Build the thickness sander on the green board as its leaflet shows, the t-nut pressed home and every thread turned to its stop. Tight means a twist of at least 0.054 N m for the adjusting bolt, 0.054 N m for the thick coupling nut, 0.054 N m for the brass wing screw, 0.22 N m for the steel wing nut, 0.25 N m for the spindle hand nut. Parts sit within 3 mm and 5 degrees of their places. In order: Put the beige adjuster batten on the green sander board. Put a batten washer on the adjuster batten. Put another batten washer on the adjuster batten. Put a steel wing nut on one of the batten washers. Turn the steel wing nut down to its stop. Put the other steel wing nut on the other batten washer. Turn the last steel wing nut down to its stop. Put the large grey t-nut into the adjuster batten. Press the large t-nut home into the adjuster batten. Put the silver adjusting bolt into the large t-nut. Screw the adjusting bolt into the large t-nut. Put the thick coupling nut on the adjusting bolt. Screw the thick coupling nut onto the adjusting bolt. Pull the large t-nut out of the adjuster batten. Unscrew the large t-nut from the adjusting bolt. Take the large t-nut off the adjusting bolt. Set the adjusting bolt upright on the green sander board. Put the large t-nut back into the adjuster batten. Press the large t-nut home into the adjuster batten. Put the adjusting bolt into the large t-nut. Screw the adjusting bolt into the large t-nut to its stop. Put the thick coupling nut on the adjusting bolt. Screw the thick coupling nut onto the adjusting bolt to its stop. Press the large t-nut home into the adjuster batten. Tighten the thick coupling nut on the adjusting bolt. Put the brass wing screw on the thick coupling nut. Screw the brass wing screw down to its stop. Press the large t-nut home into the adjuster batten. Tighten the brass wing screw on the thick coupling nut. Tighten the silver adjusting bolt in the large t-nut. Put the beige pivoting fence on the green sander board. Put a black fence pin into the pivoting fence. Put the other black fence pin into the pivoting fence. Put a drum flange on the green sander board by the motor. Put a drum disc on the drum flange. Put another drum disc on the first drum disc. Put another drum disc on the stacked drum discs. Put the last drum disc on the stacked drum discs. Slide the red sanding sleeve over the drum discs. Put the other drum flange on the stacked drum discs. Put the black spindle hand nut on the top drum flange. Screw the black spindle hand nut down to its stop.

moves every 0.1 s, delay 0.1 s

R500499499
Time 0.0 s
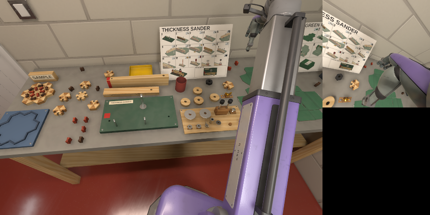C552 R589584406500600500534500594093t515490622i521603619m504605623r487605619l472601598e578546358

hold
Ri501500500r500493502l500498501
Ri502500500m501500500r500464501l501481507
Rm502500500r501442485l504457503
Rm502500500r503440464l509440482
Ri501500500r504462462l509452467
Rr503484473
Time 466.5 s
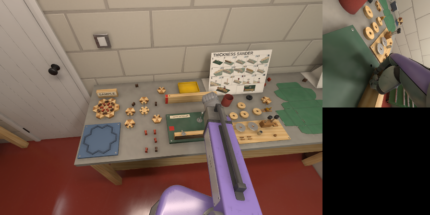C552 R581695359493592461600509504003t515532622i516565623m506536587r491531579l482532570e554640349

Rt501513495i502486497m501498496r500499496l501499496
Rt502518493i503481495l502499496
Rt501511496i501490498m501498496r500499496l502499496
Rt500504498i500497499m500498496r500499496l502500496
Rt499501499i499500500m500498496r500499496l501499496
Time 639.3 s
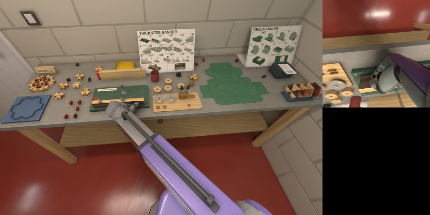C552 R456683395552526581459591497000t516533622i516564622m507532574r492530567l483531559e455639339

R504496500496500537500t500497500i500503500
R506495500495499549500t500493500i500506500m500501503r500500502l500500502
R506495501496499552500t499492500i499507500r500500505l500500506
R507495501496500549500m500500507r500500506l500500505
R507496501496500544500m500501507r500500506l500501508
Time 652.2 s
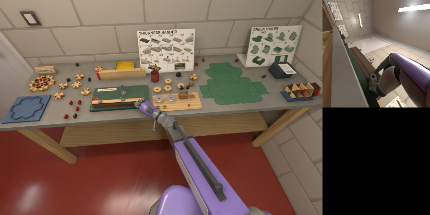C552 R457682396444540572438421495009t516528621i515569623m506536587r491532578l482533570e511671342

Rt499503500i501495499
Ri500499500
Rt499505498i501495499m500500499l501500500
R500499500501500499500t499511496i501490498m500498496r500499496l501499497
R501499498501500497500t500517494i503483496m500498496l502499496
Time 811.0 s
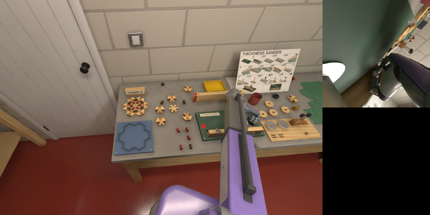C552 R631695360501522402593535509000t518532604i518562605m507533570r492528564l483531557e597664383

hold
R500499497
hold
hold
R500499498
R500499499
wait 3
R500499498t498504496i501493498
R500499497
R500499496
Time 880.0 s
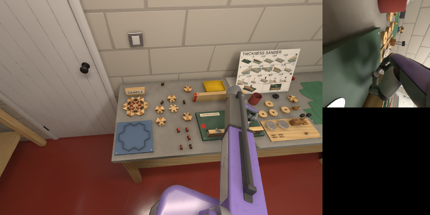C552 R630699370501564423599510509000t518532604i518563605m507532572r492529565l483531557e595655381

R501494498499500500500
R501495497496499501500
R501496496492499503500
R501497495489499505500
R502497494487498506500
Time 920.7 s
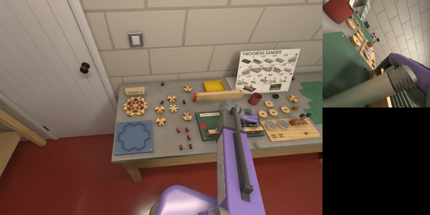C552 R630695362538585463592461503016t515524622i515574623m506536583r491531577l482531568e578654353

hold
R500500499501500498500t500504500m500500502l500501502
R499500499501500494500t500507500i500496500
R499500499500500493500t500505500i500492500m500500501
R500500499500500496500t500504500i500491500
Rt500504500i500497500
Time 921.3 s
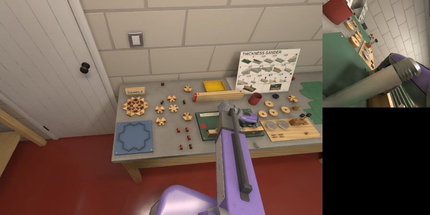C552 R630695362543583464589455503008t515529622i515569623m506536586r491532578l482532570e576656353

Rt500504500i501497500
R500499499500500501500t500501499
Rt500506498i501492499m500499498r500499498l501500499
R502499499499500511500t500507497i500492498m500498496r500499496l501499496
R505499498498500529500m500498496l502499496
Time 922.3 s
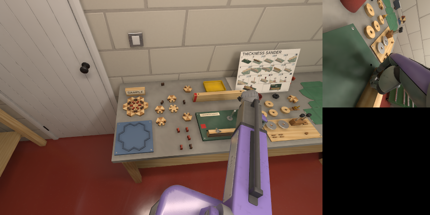C552 R631695362481589459598522503000t515534621i516561622m506533580r492530572l484531563e602639356

R503500499499500523500t501511496i502490497m500499496r500499496
R500500499500500508500t500508497i501493498m501499496r500499496l500500498
Rt500512496i502487497m500500496r499500497l500501499
Rt500515494i502483495m500500497
Rt500512496i501487497
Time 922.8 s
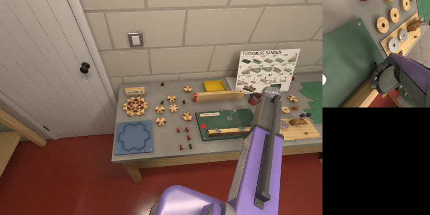C552 R631694362450575457583556502000t516534621i516562622m507532574r493527566l483530558e621636359

R499501498500500500500t500504499i500496499m500500501r500500501l500500501
R499500499500500496500t500499500i500501500m500500502
R497499499501500482500i500501500
R494498498503500466500t500499500i500501500
R491497498504500455500t500499500i500502500
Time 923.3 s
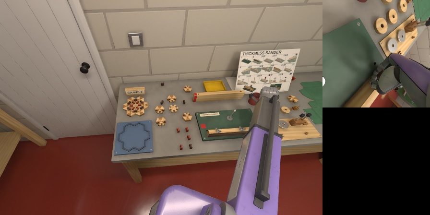C552 R631695362457580457587548502000t516532622i516563622m507532574r492527566l483531558e616636358

R491498498504500451500t500497499i500504500
R492500498504500451500t500492500i500509501m500501503r500500503l500500502
R492501499504500454500t499492500i499512500r500500504l500500508
R495501500503499469500i499513500m500503510r499502507l500501506
R498500500501499486500i499510500m500502508l500500504
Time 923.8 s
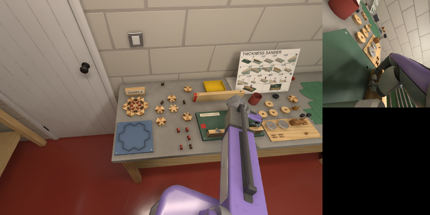C552 R630695362527589463596472502010t516526622i516570623m507533576r492527569l483530561e582650353

Ri499502500m499502507r499501504l500501502
Ri500496500m499502504r500501503l500501502
Ri500494500l500501502
Rr500502503l500501505
Ri500497500l500501505
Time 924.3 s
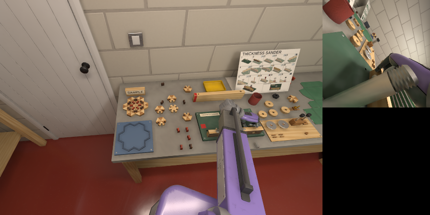C552 R630695362538585464592461503017t515523622i515576623m506536586r492530576l482532566e578654353

hold
hold
R499500499500500496500t500502500
R499500499501500493500t500505500i499496500
R499500499501500494500t500509500i500492500
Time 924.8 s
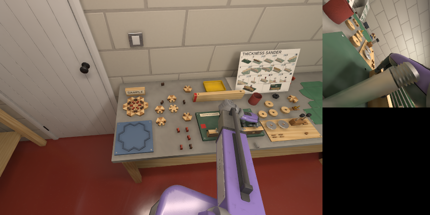C552 R630695362540584464591458503015t515524622i516573623m506536586r491531579l482532570e578655353

Rt500509500i500491499
Rt500503501i500496500
R501499499500500501500t500503500i500498500
Rt500501499i500501500
R501499499500500504500t501510497i501492499m501499498r500499497l500500498
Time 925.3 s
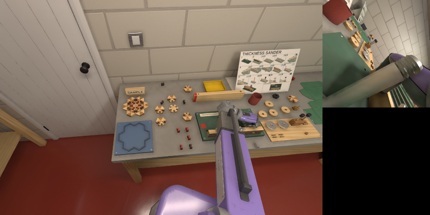C552 R630695362543583464589455503003t515532622i515565623m506536586r491531579l482532570e576657353

R503499499498500520500t501513496i501489498m501498496r500499496l501499496
R507498498496500537500t501507498i501494499r500499496
R509498498496500548500t500507498i501492498m500498496r500499496l502499496
R509500499496500551500t501510497i502491498m500498496r500499496l501500496
R509501499496500553500t501512496i502489497m500498496r500499496l501499496
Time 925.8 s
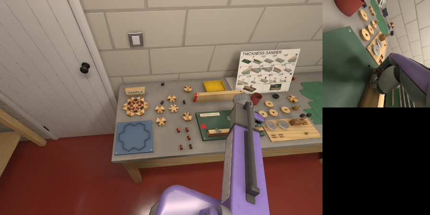C552 R631695362498592460600504504000t516535621i516563622m507534582r492530574l483531565e591643354

R508502499497500550500t501514495i502487497m500499496r500499496l501499496
R506501499498500534500t501515494i501486496m500499496r500499496l501500496
Rt501517494i502484496m500499496r500499496l500500497
R501501499500500504500m500499496r500500497l500500498
Ri502483495m500500496
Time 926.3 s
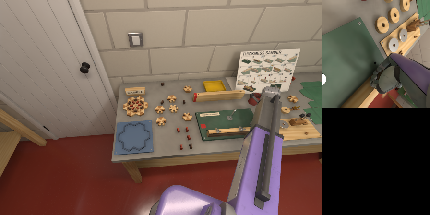C552 R631694362450575457583556502000t516536621i516563622m507532575r493528567l484531558e621636359

Rt501514495i501487497r499501498
Rt500508498i501493499m500500499r499500500
R499501499500500499500t500501500i501500500m500500502r500500501
R498500499501500489500t500500499i500501500l500500501
R495498499502500473500t500500499i500501500
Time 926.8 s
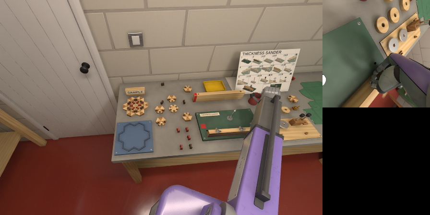C552 R631695362451576457584555502000t516534622i517563622m507532574r493527566l483530557e621636359

R493497498503500459500t500500499i500501500
R491498498503500453500i500501500
R491499498504500451500t500495500i499505501m500500501r500500501l500500501
R492501499504499451500t500493500i499507500m500502506r499500503l500499504
R494501499503499461500t499494500i498507500m500501504r499502507l499501508
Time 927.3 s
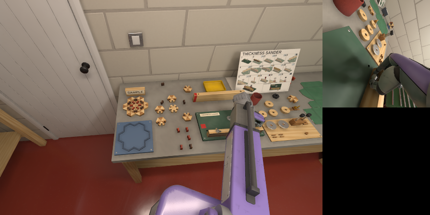C552 R630694362513591462599487503003t516530622i516566623m507532575r493527567l483530558e591643354

R496500499502499478500i498506500m500503506
R499500499501500493500m499503507
Rr500501503l500501502
Rm500501504r500501503l500501502
R501499499500500499500t500501501i500496500m500501502r499502504l500501505
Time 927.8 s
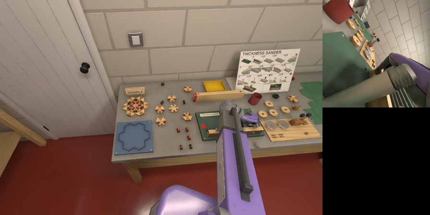C552 R630695362538585464592461503012t515526622i515571623m506536585r492530575l482531566e578654353

R500499498500500496500t500504500i501492499
R499500498501500493500i501492499
R499500499t500505500
Rt500504500i500501500
Rt500504500i499505500
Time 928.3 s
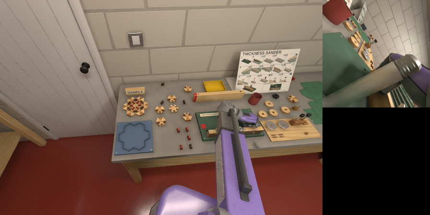C552 R630695362543583464589455503005t515531622i516564622m506537586r491531579l482532570e576656353

R501499499499500504500t500503499i500499500r500500499
R504499499498500520500t501509497i501491499m500498497r500499496l501500498
R507499498497501538500t501515494i502484497m500498496l502499496
R509498498496501549500i502485496m500498496r500499496
R509499499496500552500t502517494i503482495m500498496r500499496l502499496
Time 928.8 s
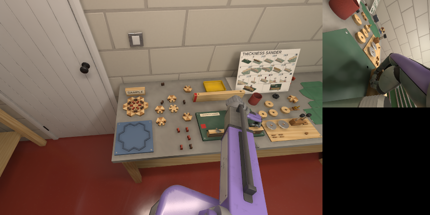C552 R630695362513591461599487503000t515534621i516564623m506535584r491531576l483531567e584648354

R509501499496500553500m501498496r500499496l501499496
R508502499497500549500m501499496r500499496l501499496
R506501499498500533500m500499496r500499496l501499496
R503500499500500515500t501518493m500499496r500499496l501500497
R500501499t501516494m500499496r500500496l500500498
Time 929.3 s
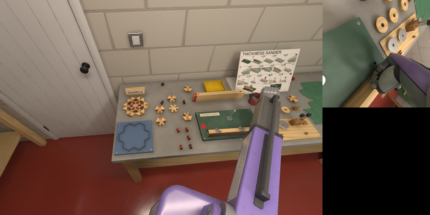C552 R631694362451575457583555502000t516535621i517562622m507533578r492528569l484530560e620636359

Rm500499496l500501499
hold
Rt500508497i500492498m500500499
R499501499500500499500t500501500i500501500m500500502r500500501l500500501
R498500499501500489500t500499500
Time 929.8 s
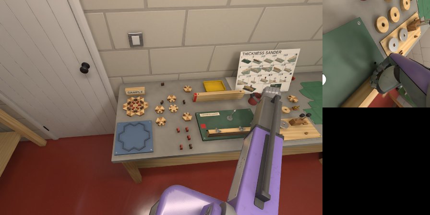C552 R631694362450575457582557502000t516535622i517563622m507532573r492527566l483531558e621636359

R495499499502500473500
R493498499503500460500t500500499i500501500
R492498499504500453500t500500499i500502500
R492499498504499451500t500495499i500506500m500501501r500500501
R492500499504499451500t499490500i499508501m500502505r499502505l500500505
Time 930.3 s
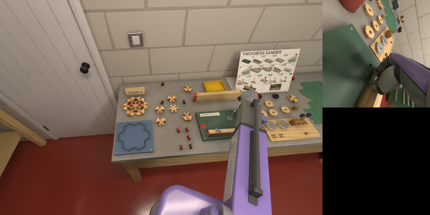C552 R631695362498592461600504503001t516532621i517565622m507532575r493527567l483530559e598640355

R493500500503499461500m500502506r499501505l500499506
R496500500502499478500t499495501i498504500m500503508l500501508
Rm499503506r500501503l500501505
Ri499499500m500501503r500501503
Rm500501502l500501502
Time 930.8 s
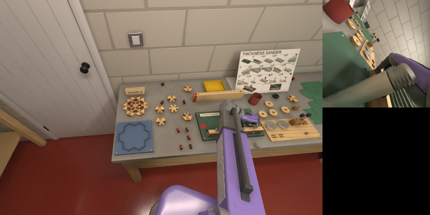C552 R630695362538585464592461503016t515523622i515572623m506536585r492529574l482531566e578654353

Rt500503500m500501502r499502503l500502504
R499500499501501496500t500506500i500497500
R499500499501501493500i500493499
Rt500505500i501491499
R500500499500500498500t500504500i500494499
